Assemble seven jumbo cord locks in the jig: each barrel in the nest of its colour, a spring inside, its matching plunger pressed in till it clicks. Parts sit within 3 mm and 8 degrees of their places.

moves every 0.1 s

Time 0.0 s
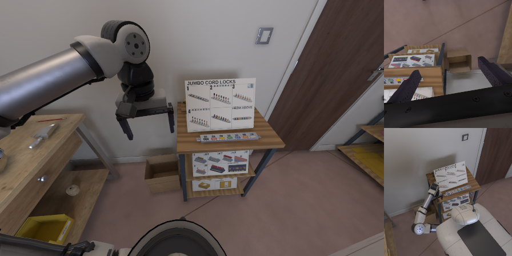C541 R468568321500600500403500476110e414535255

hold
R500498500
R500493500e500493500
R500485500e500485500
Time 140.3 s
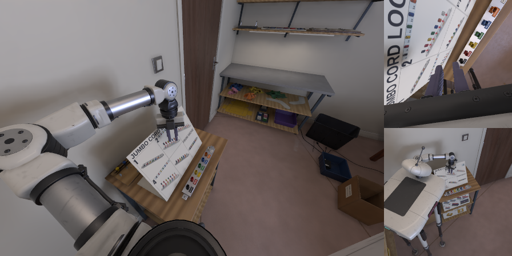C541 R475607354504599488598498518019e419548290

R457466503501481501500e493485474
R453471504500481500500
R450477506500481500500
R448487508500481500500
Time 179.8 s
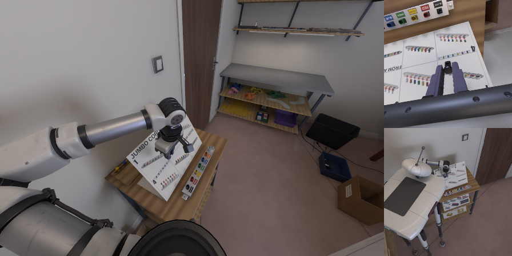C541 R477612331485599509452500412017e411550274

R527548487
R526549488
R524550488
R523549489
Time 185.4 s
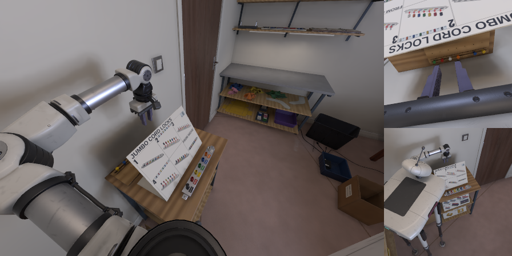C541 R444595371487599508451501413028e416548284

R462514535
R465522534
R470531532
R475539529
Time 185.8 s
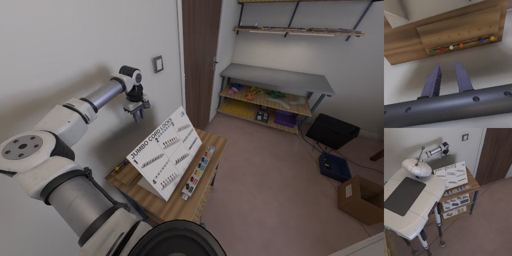C541 R431605385487599508451501413028e418554292

R482545525
R487549521
R491552518
R493553516
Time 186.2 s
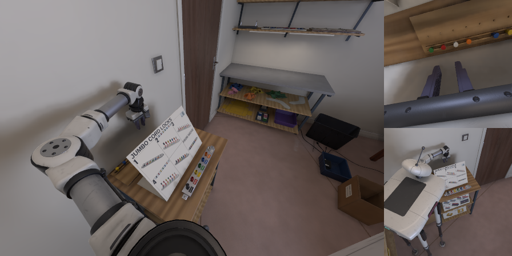C541 R425625394487599508451501413028e420565299

R494553515
R495553513
R497551509
R498548506
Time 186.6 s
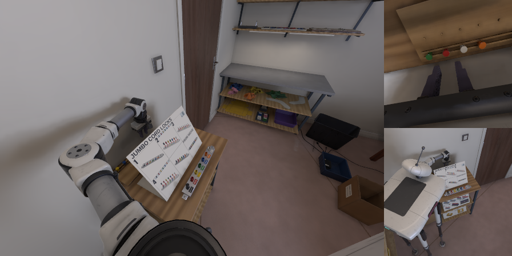C541 R423644398487599508452501413028e423576304

R500539504500500501500
R500529502
R500515500
R500506499
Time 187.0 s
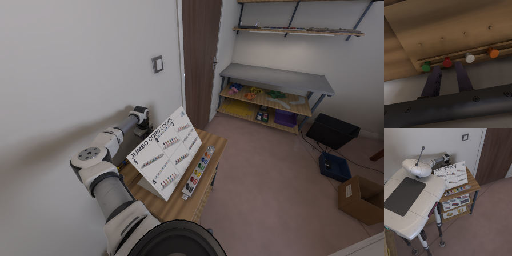C541 R423657399487599508452500413028e425583306

hold
hold
R500504501
R500508501
R500510501
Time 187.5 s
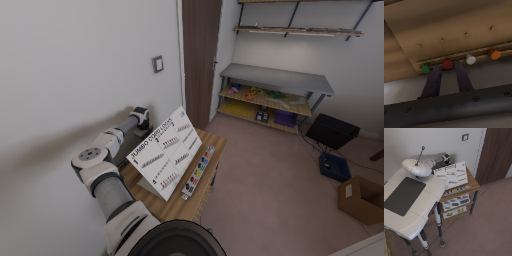C541 R423659399487599508452501413028e425584307

R501509501
R501507500
R500504500
hold
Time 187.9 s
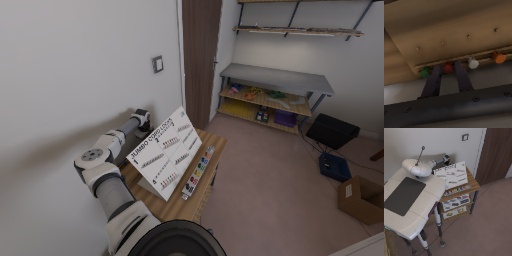C541 R423661400486599508452501413028e426585307

R500501500
R500501500500500500472
R500500500
hold
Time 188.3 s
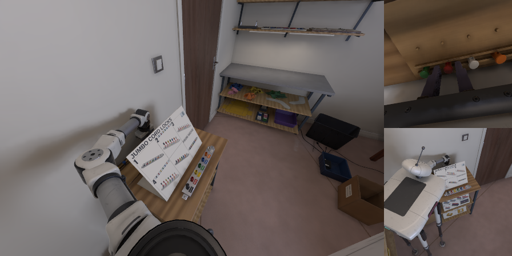C541 R423662400486599508451501413028e426585307

hold
hold
hold
hold
hold
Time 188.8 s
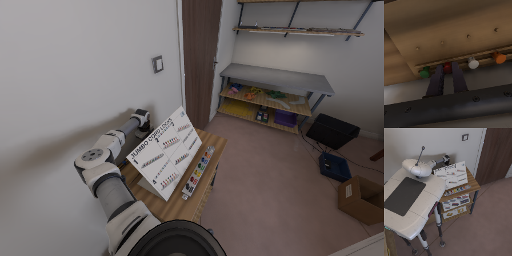C541 R423662400486599508452501413017e426585307

R500489500
R500476500
R500463499
R501455499
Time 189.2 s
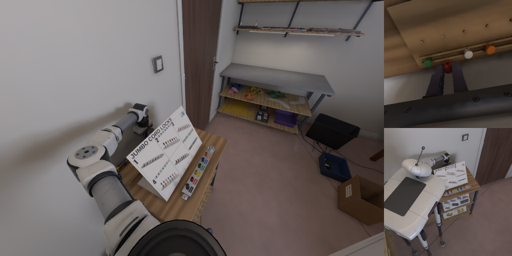C541 R423650399486599508451501413017e425580306

R502449497500500499500
R504445494
R506444491e495474491
R508445490e496475490
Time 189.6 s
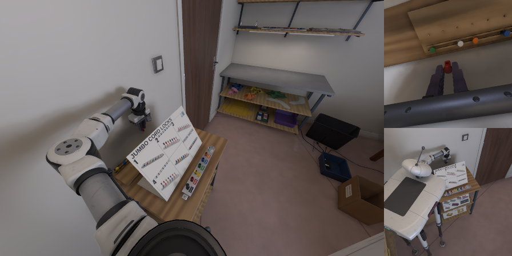C541 R425627397487599509451501413017e422569303

R508446488
R510447486
R514448484
R518451481
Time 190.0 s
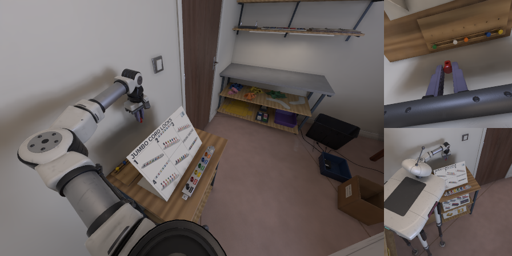C541 R430605390487599509451501413017e421558298

R525457477
R531464473
R537473470
R542481468
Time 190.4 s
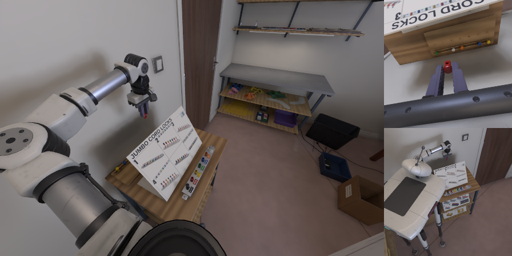C541 R441592380486599509451501413017e420548291

R545491467
R546498466
R546505467
R545511467
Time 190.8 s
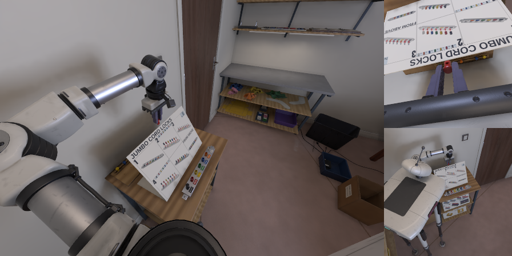C541 R462591364486599509451501413017e419544287

R543519468
R541526469
R537533472
R533539474
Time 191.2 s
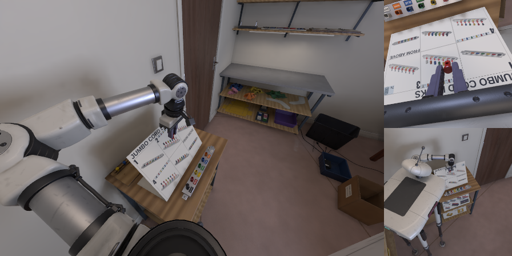C541 R478602351486599508452501413017e419545287

R529544477
R526547479500500500500
R523548480
R522548480
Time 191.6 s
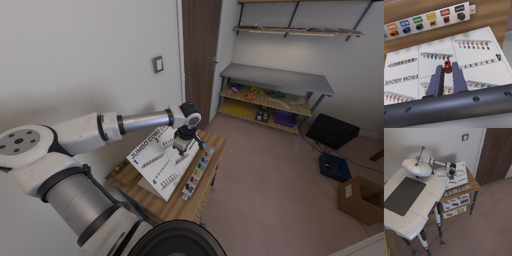C541 R489622342486599508452500412017e420550292

R521549481
R520549482e506525520
R518548484
R515545487
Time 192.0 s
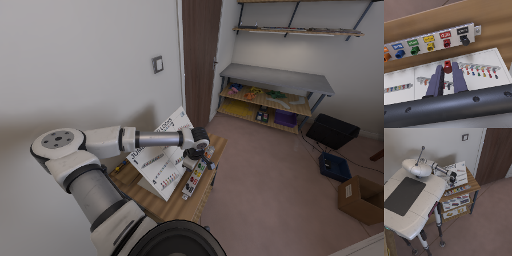C541 R497642334487599508452500412017e422560301

R509538492
R504529496
R501516499
hold
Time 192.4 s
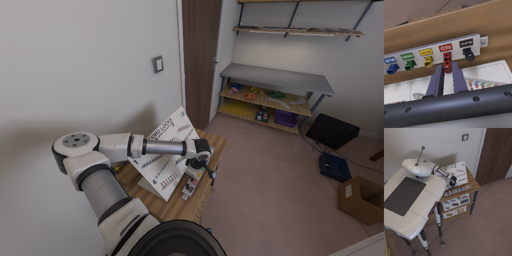C541 R499652333487599508452501412017e424567305

hold
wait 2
R500500500
R500502499
R500504499
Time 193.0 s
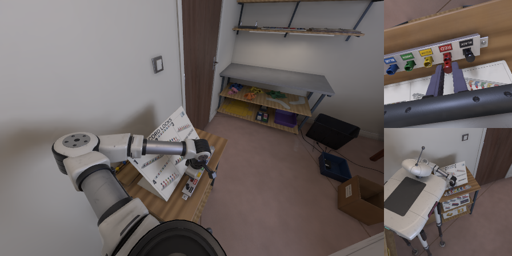C541 R499653332487599508452501412017e424567305

R500505499
R500506500
R500506500
R500506500
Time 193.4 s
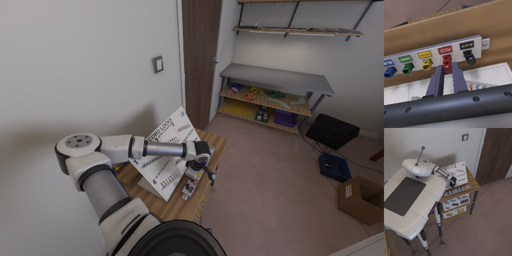C541 R499655332487599508452501412017e425568305

R500506500
R500506500
R500506500
R500506500
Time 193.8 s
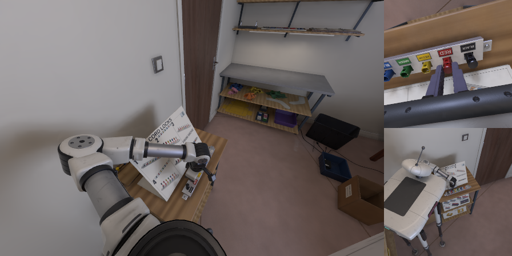C541 R499658332487599508452501412017e425570306

R500506500
R500507500
R500509500500500500500
R500509500
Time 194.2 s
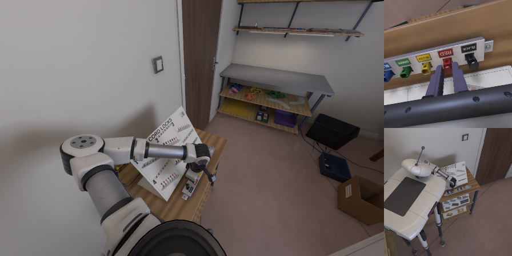C541 R499659333487599509452501413017e425571306

hold
hold
R499503500
R499500500499500500511
hold
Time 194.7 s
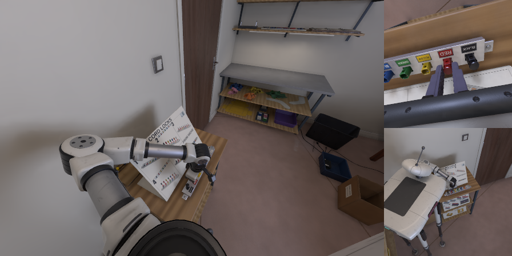C541 R499658332487599508451501413017e425570306

hold
R500500500
hold
hold
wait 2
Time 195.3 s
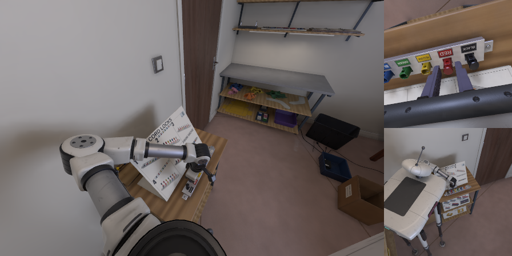C541 R499658332487599508452501413028e425570306

R500489500
R499477500
R493465500
R487459500e488477479
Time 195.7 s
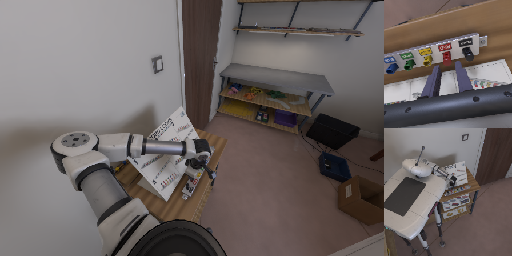C541 R498650332487599508451501413028e424565303

R480454501
R475453502500499500500
R472453502
R471453501
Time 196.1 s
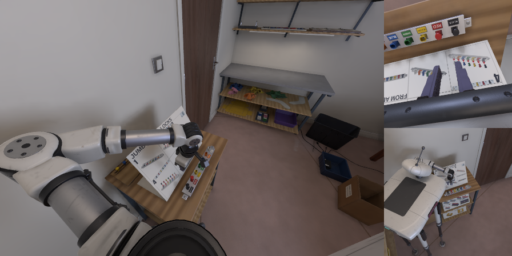C541 R488630333486599509452501412028e417554290

R470454502
R468455503
R466457504
R463459504
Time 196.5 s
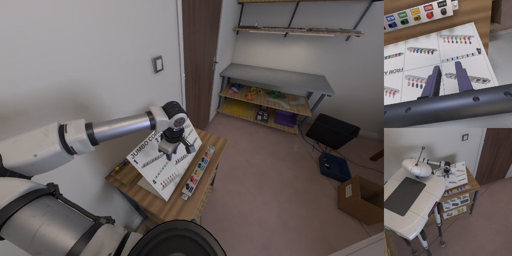C541 R475611335486599509452501412028e413546274

R459463506499500500500
R455468508
R452475510
R450481511500500500500
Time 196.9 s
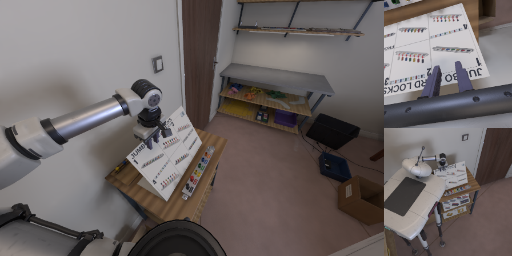C541 R457598338486599508452501412028e410545262

R448488513
R447494514
R447500514
R447506514
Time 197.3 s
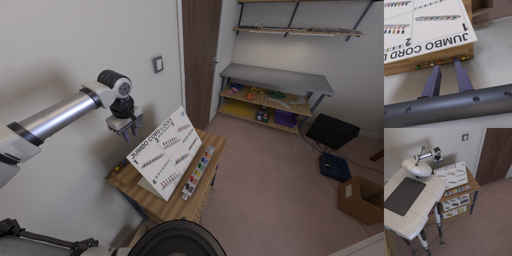C541 R435594344487599508452501412028e408549257

R448513513
R451520511
R455529508
R460536506
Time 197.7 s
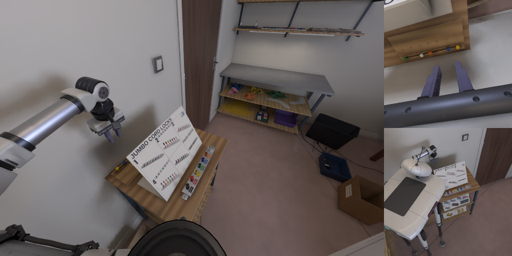C541 R414602349487599508452501412028e406555257

R468543503
R474548500
R479551498
R482552498
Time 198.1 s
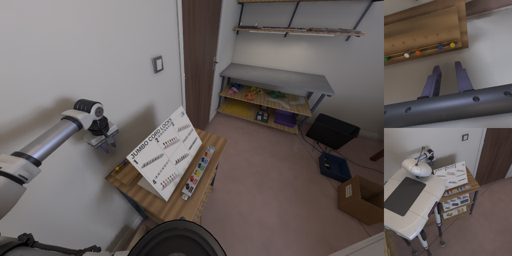C541 R403619349487599508452501412028e404565255

R484552498
R486552498
R490551498e498528500
R493547498500500501500
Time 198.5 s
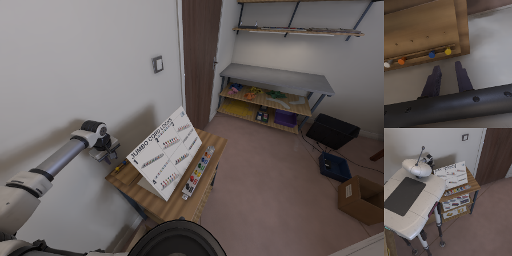C541 R397643349487599509452501412028e403576254

R496538499
R498528500
R500516500
hold
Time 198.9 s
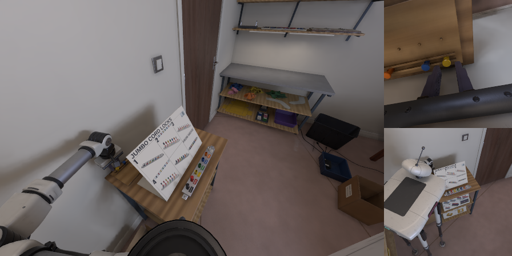C541 R396656349486599509452501412028e403583255

hold
hold
R500504501
R500509502
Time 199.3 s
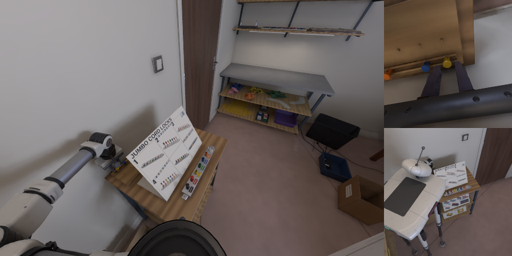C541 R396657349486599509452501412028e403583255

R500511502
R500510501
R500507500
R500504500
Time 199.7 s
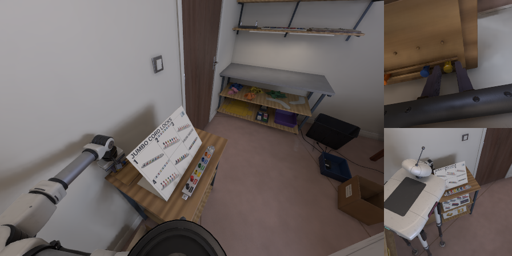C541 R396660349486599509452501412028e404585256

hold
hold
R500500500500500500472
hold
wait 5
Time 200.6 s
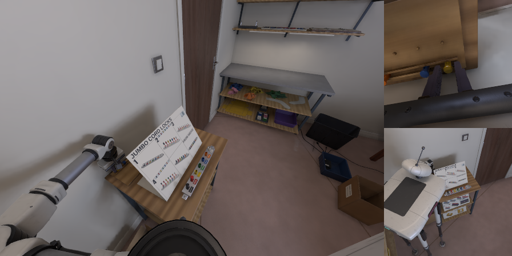C541 R396661349486599509452501412018e404585256

hold
hold
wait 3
R500489500
R500477500
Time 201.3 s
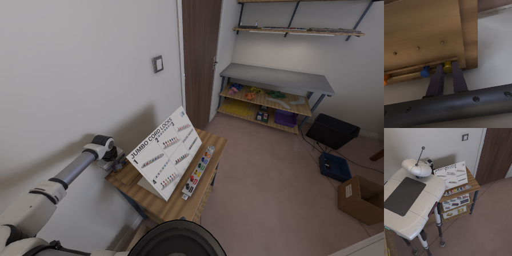C541 R396659349486599509452501412017e404584256

R500464500e499485498
R501456501
R505451502
R508448503
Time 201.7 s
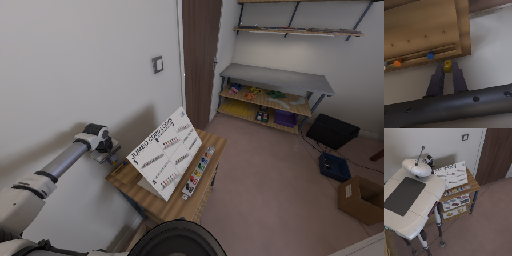C541 R397642350486599509452501412017e403576255

R511447504
R515447505
R517449505
R519450506
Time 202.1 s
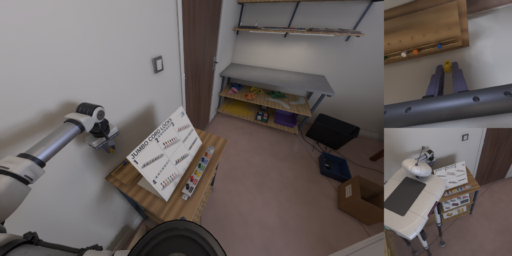C541 R402620351485599509452501412017e404564257

R522451506500499499500
R525452505e506478510
R531456502e506480508
R537462499
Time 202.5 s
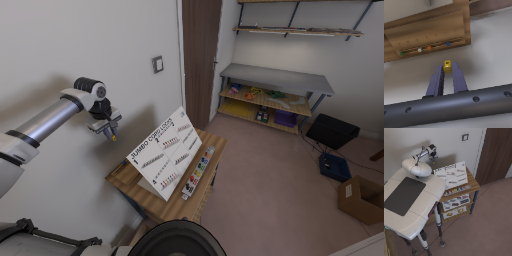C541 R413600353486599509453501412017e407555260

R544470497
R548478495
R551486492
R552492490
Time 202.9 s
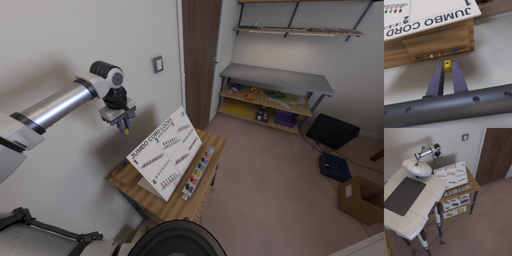C541 R432590350485599508453501412017e410547263

R554498489
R554503489
R553510490500501500500
R552516492
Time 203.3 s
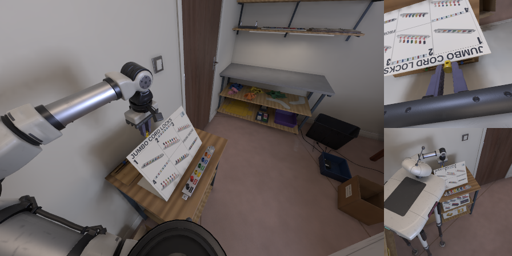C541 R455591345485599508452500412017e412544268

R549523494
R547529495
R543534496
R539538498
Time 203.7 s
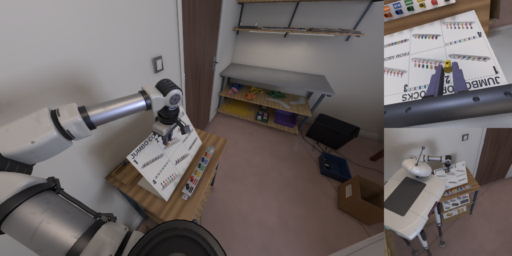C541 R475603343485599508452500412017e416544279

R535542500
R533544501
R531545501
R530546501
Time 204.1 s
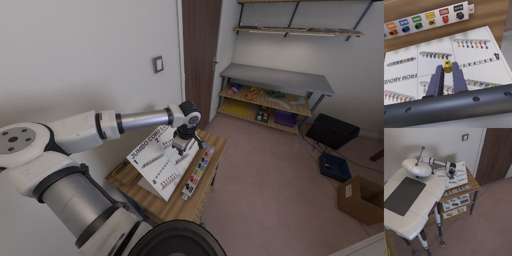C541 R489621343486599508452500412017e421549293

R530546501
R529546501501500500500
R525546501
R520543501
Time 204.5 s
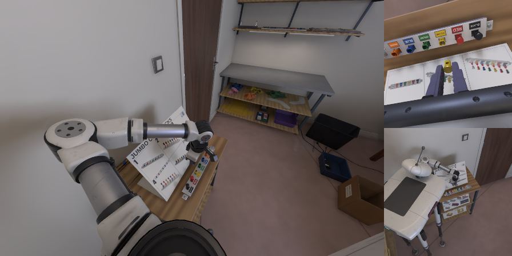C541 R501640343486599508452500412017e428558307

R512536501
R506528500500500500500
R502515500
hold
